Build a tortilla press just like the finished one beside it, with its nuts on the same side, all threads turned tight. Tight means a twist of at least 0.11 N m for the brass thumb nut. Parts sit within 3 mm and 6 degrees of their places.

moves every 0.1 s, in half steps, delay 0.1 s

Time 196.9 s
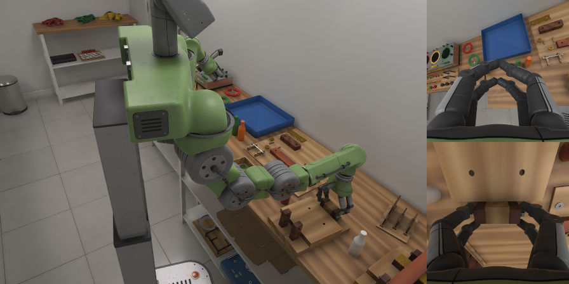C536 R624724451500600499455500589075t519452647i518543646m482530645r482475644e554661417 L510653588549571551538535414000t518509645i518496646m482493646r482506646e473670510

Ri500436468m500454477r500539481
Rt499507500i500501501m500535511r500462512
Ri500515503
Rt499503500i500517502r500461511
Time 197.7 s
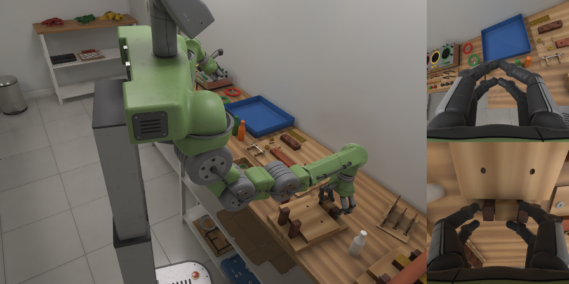C536 R625722450501600500453500588072t518460647i518547647m482526643r482456646e554660416 L511653587549571551538535414000t518509645i518496646m482493646r482506646e473670510

Ri500500499m500540502
Ri500497500m500540500r500502500
Ri500495500m500538499 Li500503498
Ri500493500m500537498
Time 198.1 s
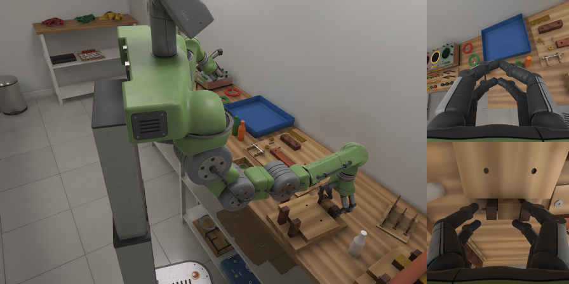C536 R625721450501600501454500589075t518459646i518550646m482536645r482458646e555660416 L510653587549571551538535414000t518509645i518496646m482493646r482506646e473670510

Ri500491500
R491516505497502502500i500489500
Ri500487499
Ri500486499m500537497
R491508505i500484499
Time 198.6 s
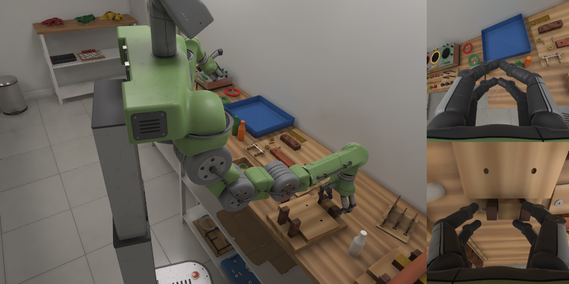C536 R625721450502600501454500589075t518459646i518550646m482536645r482459646e555660416 L510653587549571551538535414000t518508645i518495646m482493646r482506646e473670510

R491488505i500483499m500538497
R490472506497492502500t500504500i500492500m500508502r500505500
R492470507498470501500t500505500i500498500m500498500
R491480505498448501500t500505500i500507500m500490499r500505500
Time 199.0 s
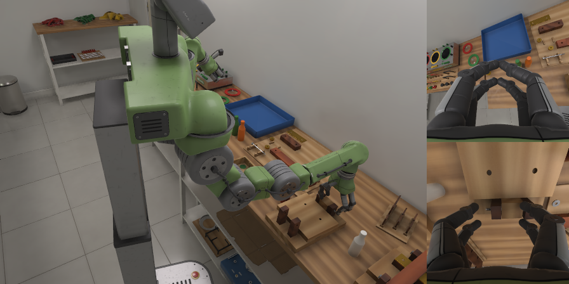C536 R624718451501600500450500586064t518461646i518541646m482552647r482461646e554659417 L511653588549571551538535414000t518508645i518495646m482493646r482506646e473670510

R490490503498438501500t500505500m500490499r500505500 Li500504499
R492496502498434501500m500489500r500505500
R495502503499434503500t500509498i500483499m500486499r500513498
R496500505501434502500t500501500i500498500m500499500r500501500
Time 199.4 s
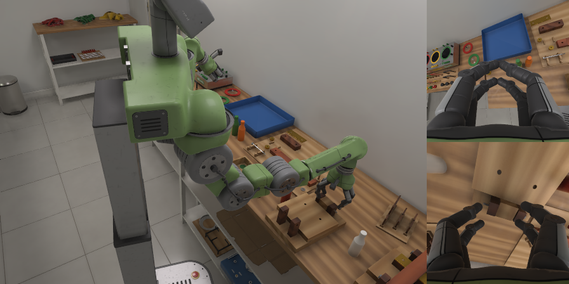C536 R623717452499600499413500550061t518468646i518545646m482534646r482469646e554656418 L510653588549571551538535414000t518509645i518496646m482493646r482506646e473670510

R494500506500434500500i500495500m500498500r500499500
R493502504500434500500i500496500r500496501
R493502504501434502500i500495500
R492504502499434503500i500495500
